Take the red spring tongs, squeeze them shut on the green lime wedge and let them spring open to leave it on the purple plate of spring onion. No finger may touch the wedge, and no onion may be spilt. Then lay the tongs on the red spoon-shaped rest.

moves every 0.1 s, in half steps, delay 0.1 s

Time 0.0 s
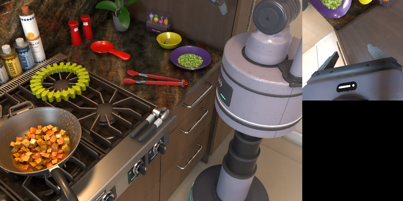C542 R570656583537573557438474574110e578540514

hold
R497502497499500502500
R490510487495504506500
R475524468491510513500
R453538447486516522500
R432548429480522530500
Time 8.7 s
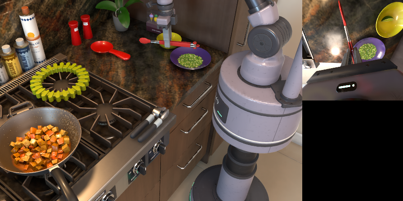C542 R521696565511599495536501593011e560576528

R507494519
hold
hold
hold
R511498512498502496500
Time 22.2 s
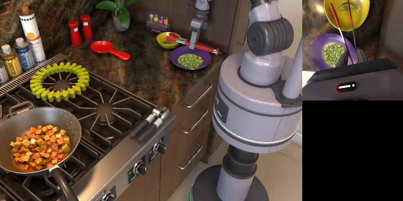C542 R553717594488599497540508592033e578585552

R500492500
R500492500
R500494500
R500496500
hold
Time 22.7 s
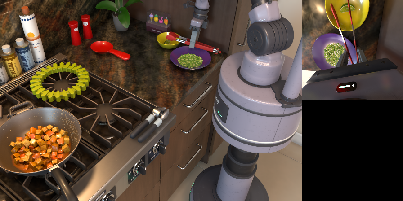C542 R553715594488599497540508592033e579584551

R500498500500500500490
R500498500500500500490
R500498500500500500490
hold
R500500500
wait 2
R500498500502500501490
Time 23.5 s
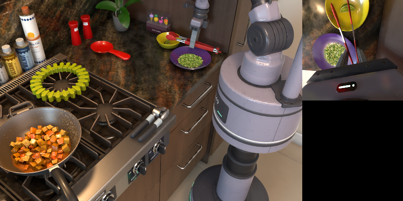C542 R553715594489599497540508592023e579584551

R500498500502500501490
R500500500500500500493
R500500500500500500493
R500500500500500500494
R500496500500500500494
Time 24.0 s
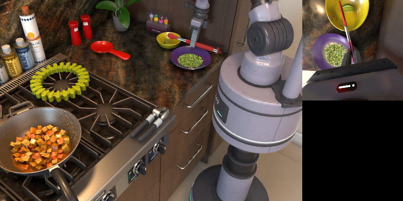C542 R553715594488599497540507592011e579584551

R500480500500500500494
R499464502500500497500
R494456500495500488500
R492456504491500479500
R489462507489502472500
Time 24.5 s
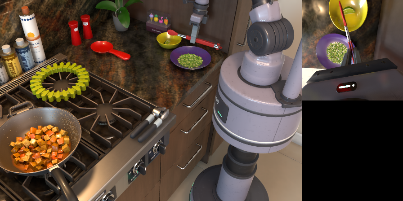C542 R552708594492600496540507591011e578581548

R488466508487502468500
R489468509487502468500
R489470509487502468500
R488468508489502467500
R486468507489502467500
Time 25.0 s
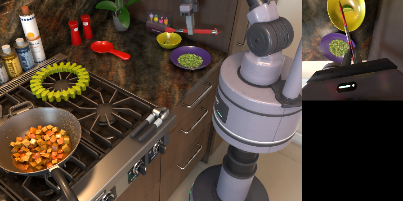C542 R550699596519597485543505590011e569587550

R488468508487502468500
R488468508487502468500
R489474507489502470500
R489484504492502475500
R493504502495502485500
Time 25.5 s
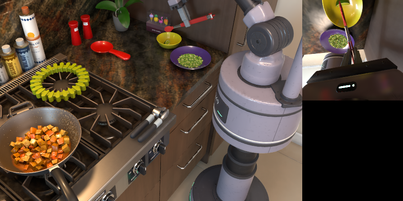C542 R546689598547584475546501589011e556605555

R497520500496502492500
R500518500
hold
hold
R500500500
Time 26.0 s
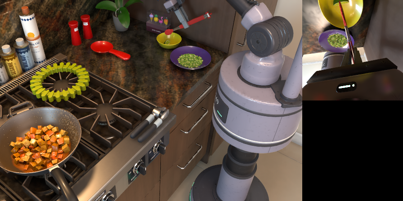C542 R545692599552581472547500588011e555610557

hold
hold
R500500500500500500514
hold
hold
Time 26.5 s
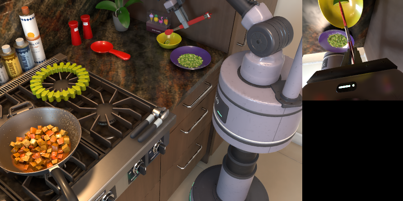C542 R545692599552581472547500588026e555610557

hold
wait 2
R501508498500498500500
R501516498
R503516500500498500500
R503514500500498500510
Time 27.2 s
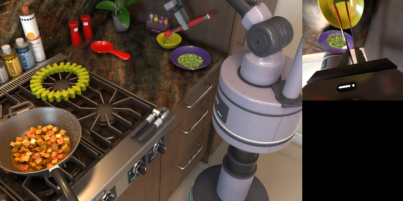C542 R545694598552581473546500589026e554611557

R501508498500498500500
hold
hold
R500500500
R500510500500500500497
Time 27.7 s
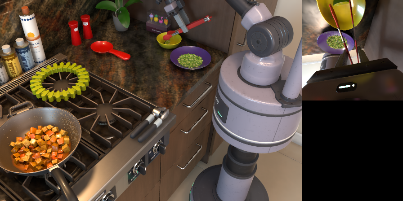C542 R546696598552581473545500589036e554611557

R500518500
R500512500500500500509
hold
hold
hold
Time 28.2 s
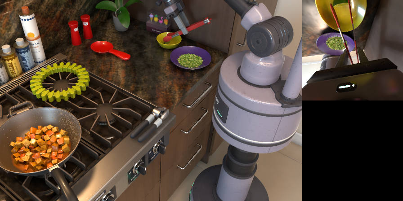C542 R546698598552581473545500589035e554612557

hold
hold
R500500500500500500505
hold
R503504500500500500497
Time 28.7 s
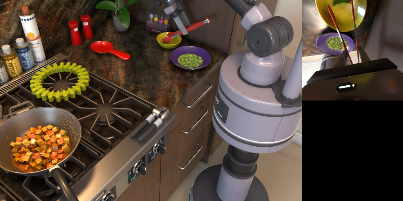C542 R546698598552581473545500589041e554613557

R505510497
R507512495
R505512497
R504508498
hold
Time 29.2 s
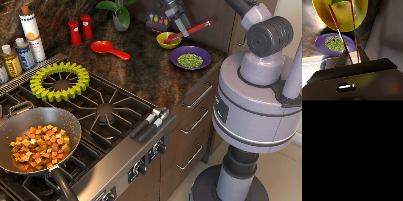C542 R547701598552581473545500589039e554612558

hold
hold
R500500500500500500497
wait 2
R500498500
hold
R500500500500500500497
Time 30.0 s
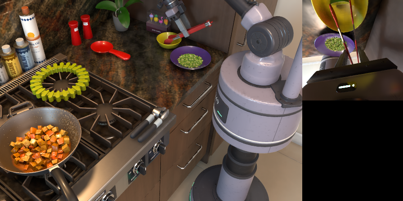C542 R547701597552581473545500589037e554612558

R500500500
R500498500500500500497
R500498500
hold
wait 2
R499480502
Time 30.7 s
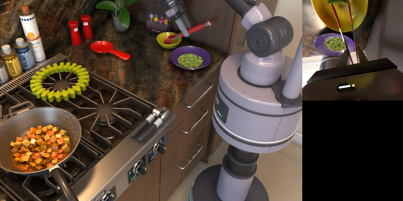C542 R547701598552581473545500589032e554612558

R496462502500500500490
R493460502500500500490
R490466505500500500490
R493480505
R496494502
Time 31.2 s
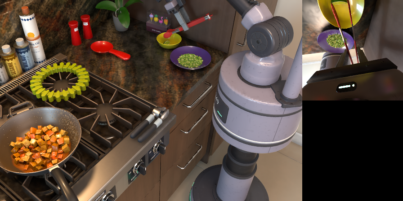C542 R546693598552581473545500589026e555609557

hold
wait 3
R500500500500500500503
hold
hold
hold
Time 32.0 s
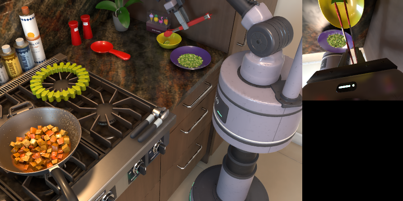C542 R545693599552581473545500589027e555610557

hold
R500498500500500500497
hold
hold
hold
R496504492498506499509
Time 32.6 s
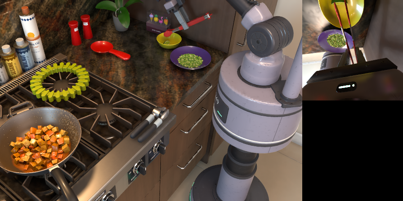C542 R545693599552581473545500589024e555610557

R492508485498512499500
R489512482500516500500
R488514480500518500500
R495520485500512500500
R498522493500506500497
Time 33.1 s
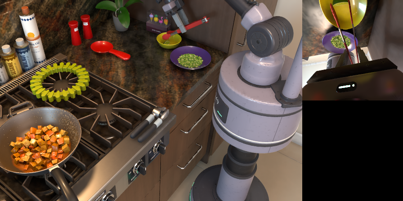C542 R543695595550580467555500583034e554612557

R500516497
R500506500500500500507
hold
R500498500
hold
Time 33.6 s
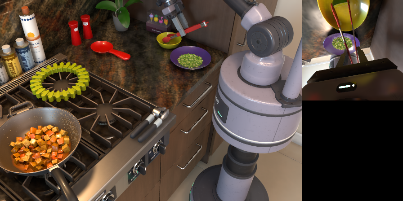C542 R543699594549580466557500582032e554613558

hold
hold
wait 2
R503502497
R505506497
R505506497
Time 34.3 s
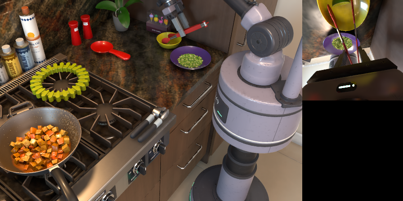C542 R544699593549580466557500582042e554613558

R504504498
R504502501
R505502507
R506500508
R506500508
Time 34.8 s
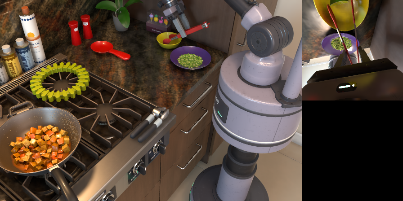C542 R545700594549580466557500582042e555613558

hold
hold
R497498497
R495498496
R497502495
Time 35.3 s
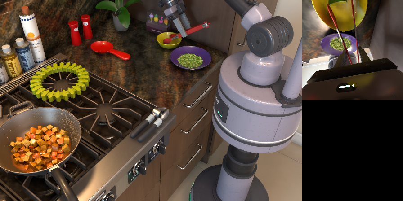C542 R545700594549580466557500582042e555613558

R498504499
R500506500
R500508500
R500506500
R500504500
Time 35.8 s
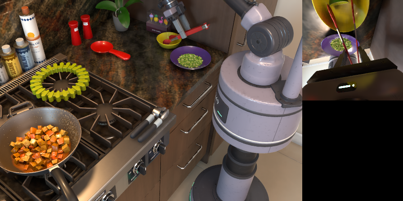C542 R545702594549580466557500582042e554614558

hold
R500502500
hold
hold
hold
